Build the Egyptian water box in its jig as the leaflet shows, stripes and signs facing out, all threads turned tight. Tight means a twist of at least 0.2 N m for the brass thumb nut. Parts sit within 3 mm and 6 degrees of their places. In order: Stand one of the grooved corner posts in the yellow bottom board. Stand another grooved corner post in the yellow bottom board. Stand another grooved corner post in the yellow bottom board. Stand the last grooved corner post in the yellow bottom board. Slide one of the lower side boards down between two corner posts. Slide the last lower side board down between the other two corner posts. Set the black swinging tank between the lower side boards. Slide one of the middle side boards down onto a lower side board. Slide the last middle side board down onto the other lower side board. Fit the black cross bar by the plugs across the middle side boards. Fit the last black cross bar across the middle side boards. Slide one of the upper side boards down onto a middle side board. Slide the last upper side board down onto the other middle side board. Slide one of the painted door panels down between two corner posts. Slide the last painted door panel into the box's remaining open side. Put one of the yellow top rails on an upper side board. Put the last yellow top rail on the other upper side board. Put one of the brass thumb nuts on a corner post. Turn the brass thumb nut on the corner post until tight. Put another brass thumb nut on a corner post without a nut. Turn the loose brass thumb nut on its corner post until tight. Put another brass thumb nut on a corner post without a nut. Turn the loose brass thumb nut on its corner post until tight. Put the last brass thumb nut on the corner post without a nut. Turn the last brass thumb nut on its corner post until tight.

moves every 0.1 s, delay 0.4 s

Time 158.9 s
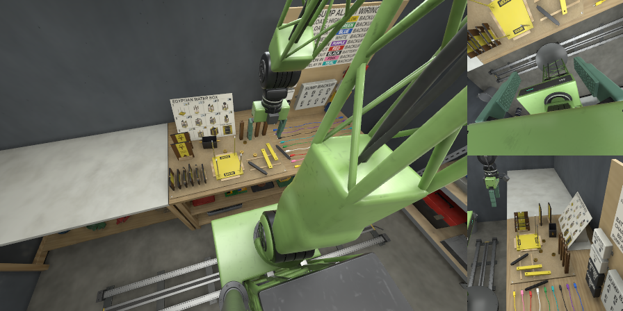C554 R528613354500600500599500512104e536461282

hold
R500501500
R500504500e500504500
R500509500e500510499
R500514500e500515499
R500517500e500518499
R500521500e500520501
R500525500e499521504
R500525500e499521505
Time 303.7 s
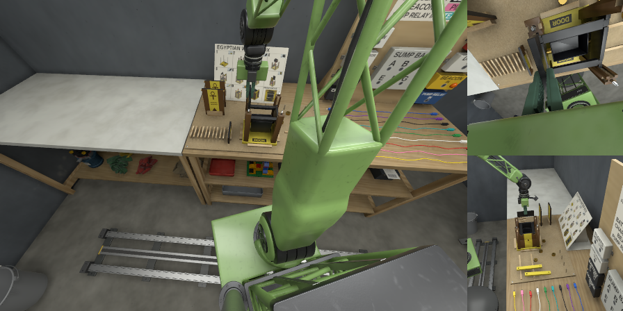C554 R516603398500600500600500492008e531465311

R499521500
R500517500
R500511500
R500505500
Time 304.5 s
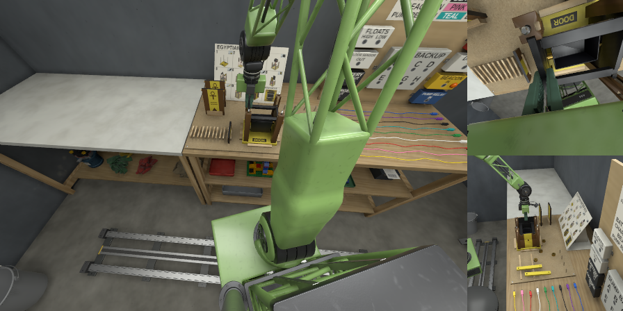C554 R515614398500600500600500492008e529467320

R500501500500500500513
hold
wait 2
R500495500
R500489500
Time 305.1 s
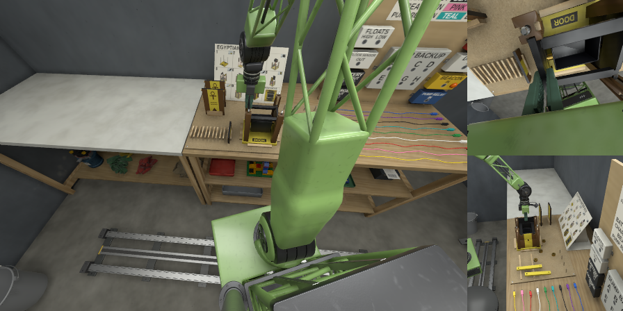C554 R515615398500600500600500492012e529468320

R498479499
R494468499
R484473495500500500503
R469492491
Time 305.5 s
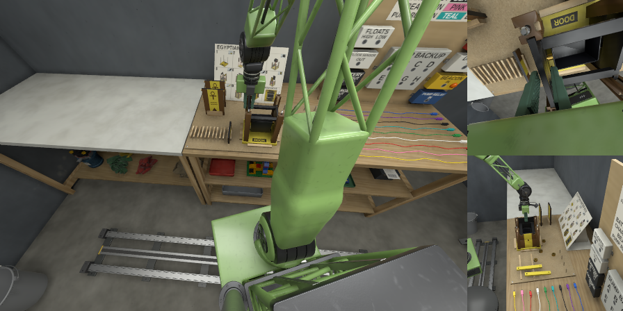C554 R515614398500600500600500492021e530467318

R461515490
R464530491
R472539492
R479545494
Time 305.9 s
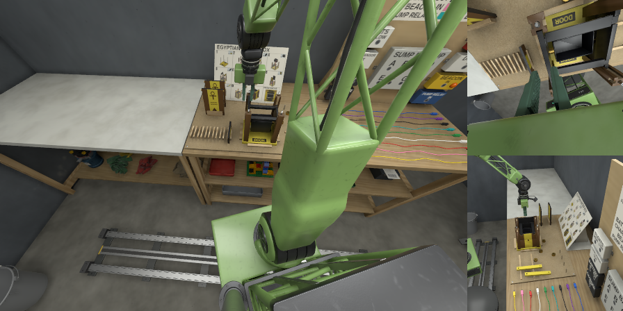C554 R510603397500600500600500492024e528465311

R486546496
R493545498
R497537499
R499526500
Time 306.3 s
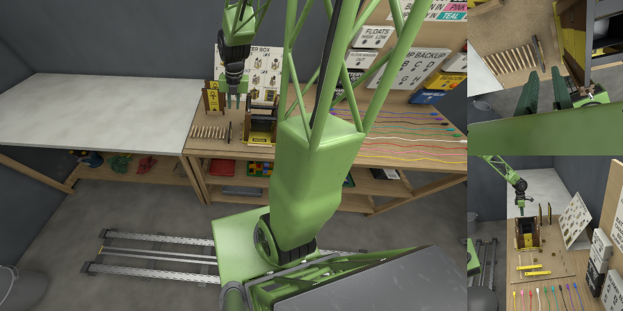C554 R496616393500600500600500492024e520469321

R500514499
R500506500
hold
hold
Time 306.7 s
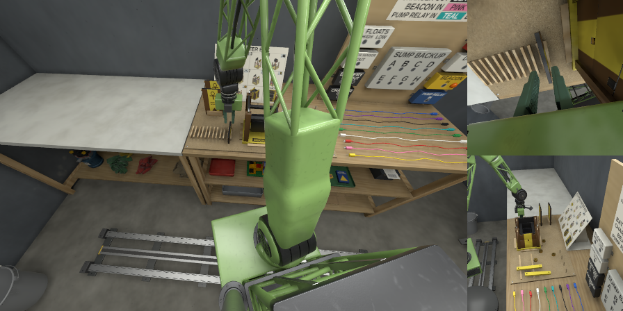C554 R493634392500600500600500492024e515474334

hold
hold
R501506500
R501512500
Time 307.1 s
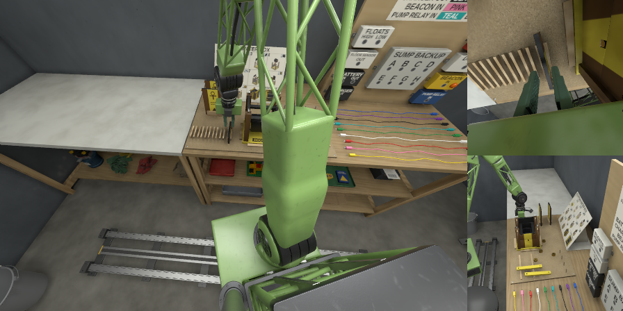C554 R493637392500600500600500492024e514475336

R501520500
R500523499
R500521500
R500514500
R500507500
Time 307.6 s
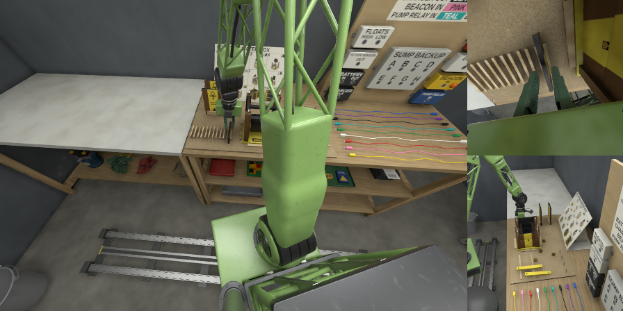C554 R494640392500600500600500492024e513477340

hold
hold
R500500500500500500476
hold
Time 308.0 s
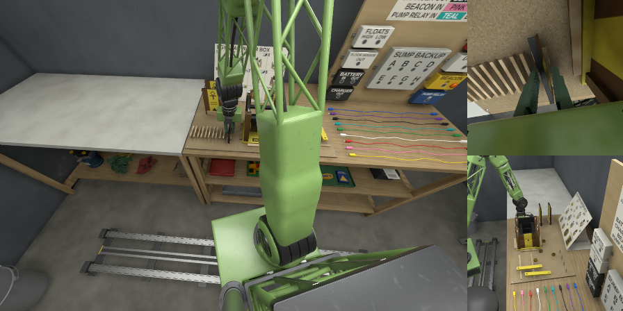C554 R494648392500600500600500492024e510480346

hold
hold
hold
hold
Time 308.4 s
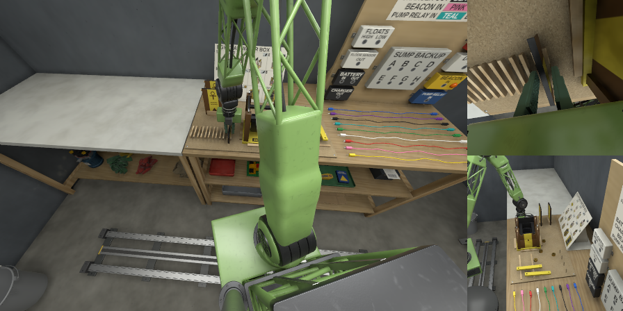C554 R493648392500600500600500492016e510480347

hold
hold
R500492500
R500483500
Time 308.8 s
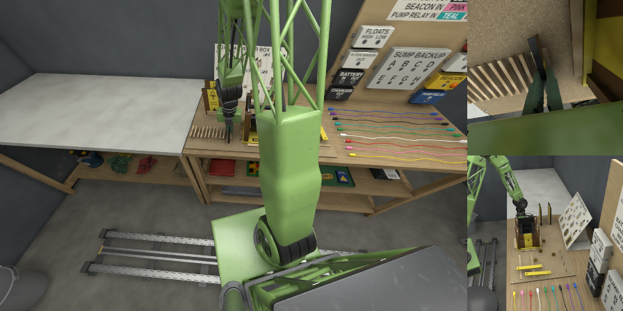C554 R493648392500600500600500492008e510480347

R501470499
R500460500
R500452500
R500450500
R501449501
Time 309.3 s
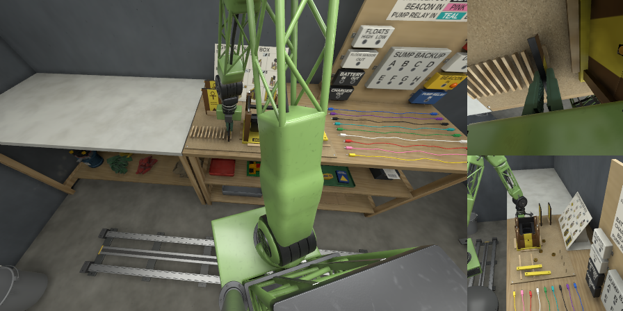C554 R494641392500600500600500492008e513476340

R503449501
R509451501
R516454501
R527461501
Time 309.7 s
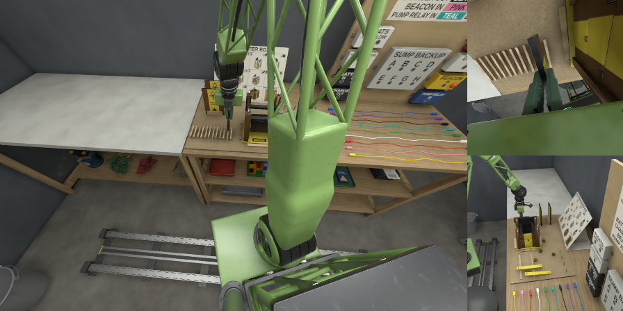C554 R494620392500600500600500492008e520469321

R538469502
R546480503
R549490504
R551496504
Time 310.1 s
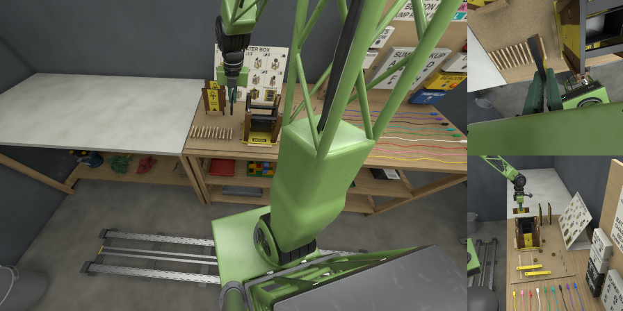C554 R501600393499600500600501492008e527464306

R552498503
R552498503
R551500504
R547506503
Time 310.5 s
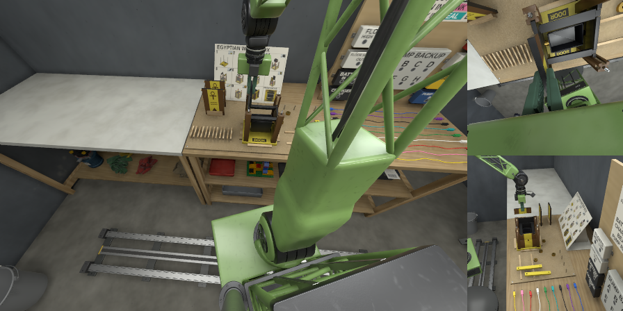C554 R521594394499600500600501492008e534463301

R540512503
R525516502
R510516501
R502510500
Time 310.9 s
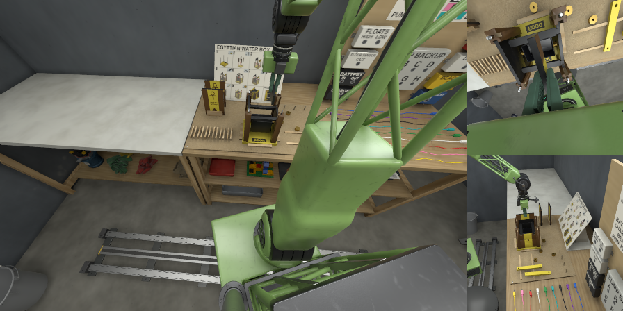C554 R543594395499600500600501492008e539463301

R500504500
hold
R500500501500501500500
R500500500
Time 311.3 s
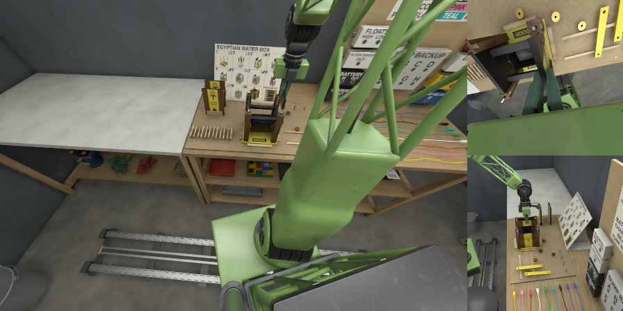C554 R550599395500600500600500492008e541464305

hold
hold
hold
R499505500
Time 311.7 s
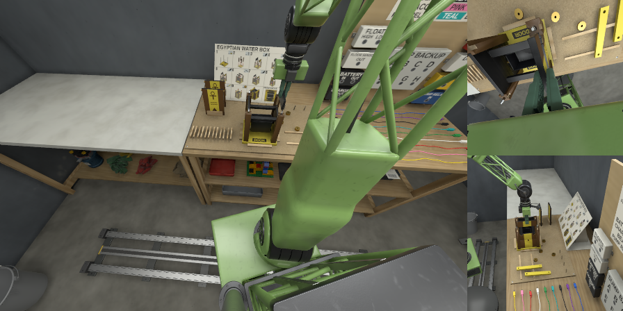C554 R550600395500600500600500491008e541464306

R499509499
R499510500
R500509500
R500511500
R500514499
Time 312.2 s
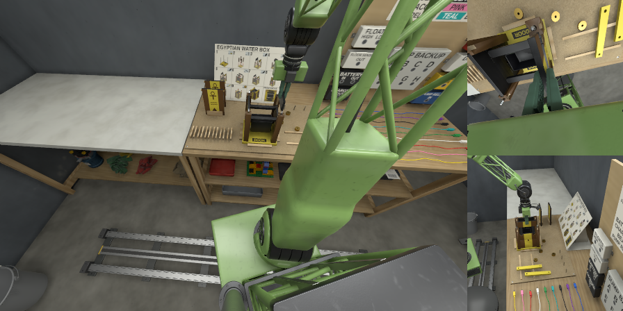C554 R549602395500600500600500491008e541464307

R500519500
R500521501
R500518500
R500511499
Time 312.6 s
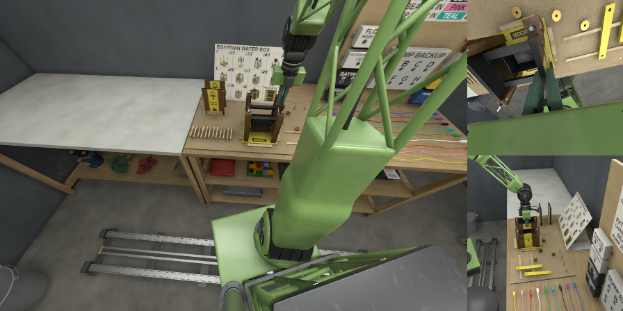C554 R549607395500600500600500491008e541465311

R500505500
hold
hold
hold
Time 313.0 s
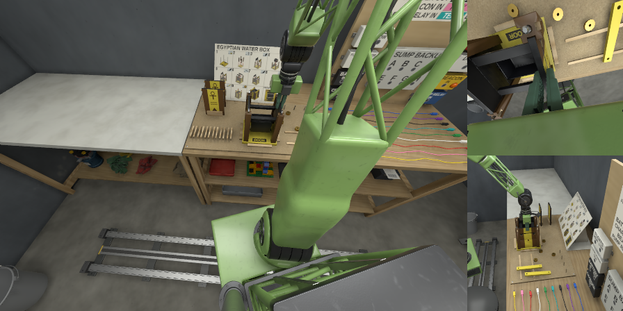C554 R549614395500600500600500491008e542466316

hold
R500501500500500500513
hold
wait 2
R500496500
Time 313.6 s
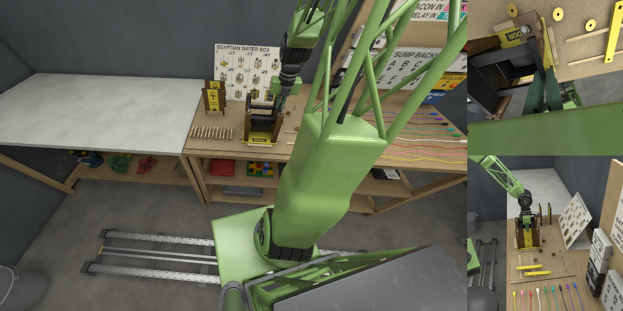C554 R549614395500600500600500491011e542466317

R500489500
R499477500
R497465502500501500500
R491459507500506500500
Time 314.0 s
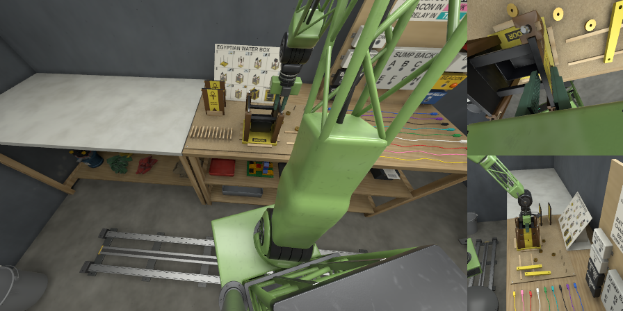C554 R549614395500600500600500491021e542466316

R481462516500512500500
R471473523500517500505
R463487528500521500500
R459498531500523500500
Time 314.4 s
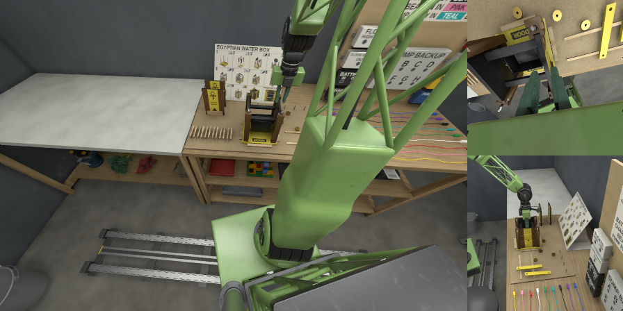C554 R547600397500600500599500487021e540464307

R458503533500524500500
R459504532500524501500
R459506532500524501500
R459506532500524501500
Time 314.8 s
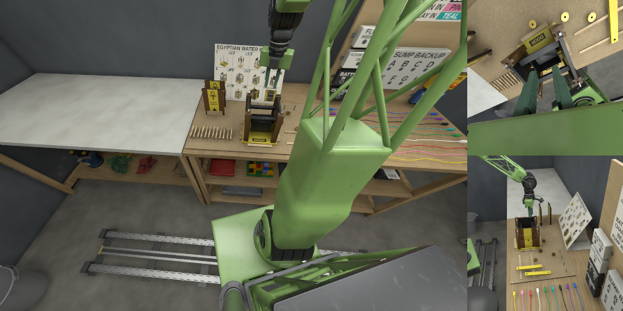C554 R533593408500600500591500459026e536465312

R458505532500524501500
R459505531501524500500
R459506531501524500500
R459505531500524501500
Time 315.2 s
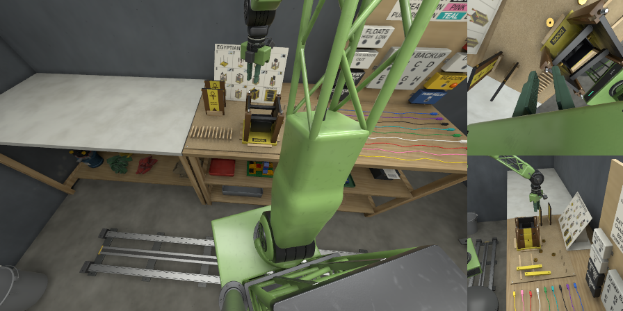C554 R515595422500600500570500429026e530469326

R459505532500524501500
R459505532501524500500
R459505532501524500500
R461508529500523501500
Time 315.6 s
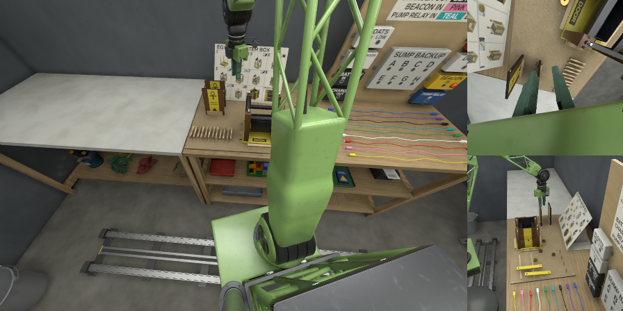C554 R497597435500600500540500409026e521475339

R466514526500520501500
R475517519501514500500
R488518510501507500500
R497513502
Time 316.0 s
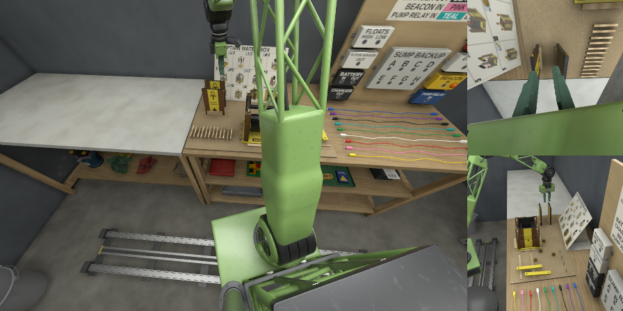C554 R480599449500600500506500400026e512482352

R500507500
hold
hold
hold
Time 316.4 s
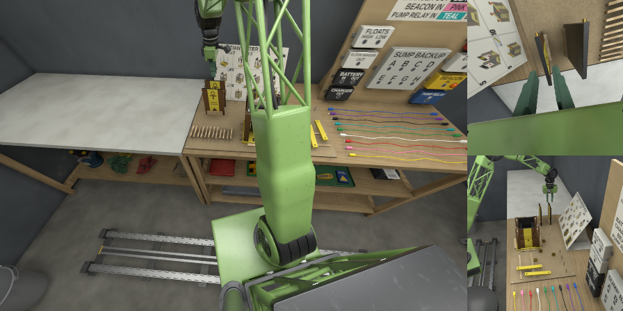C554 R473606454500600500492500400026e507487359

hold
R500507500
R500516500
R500526501
R500529500
R500526500
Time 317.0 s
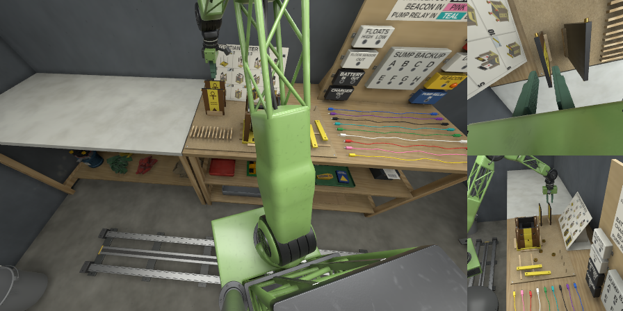C554 R473607454500600500492500400026e507488359

R500518500
R500508499
R500503500
R500500500
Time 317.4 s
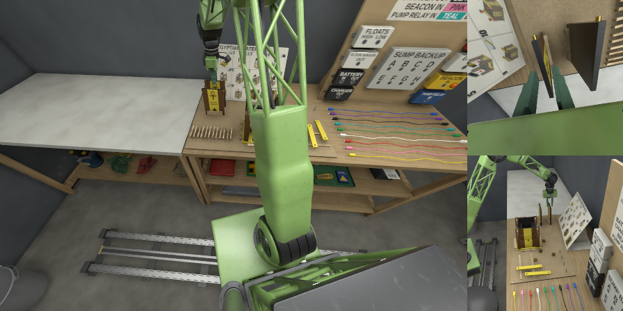C554 R473618454500600500492500400026e505491364

R500500500500500500474
hold
hold
hold
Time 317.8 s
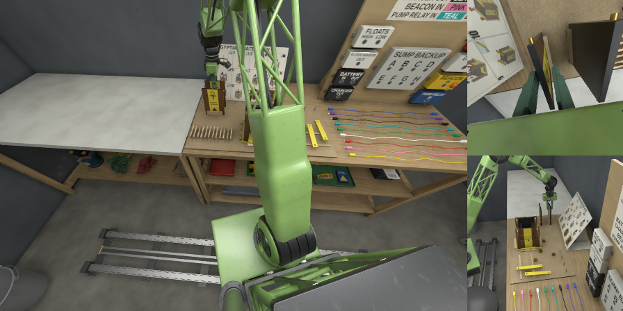C554 R473621454500600500492500400026e505492365

hold
hold
hold
hold
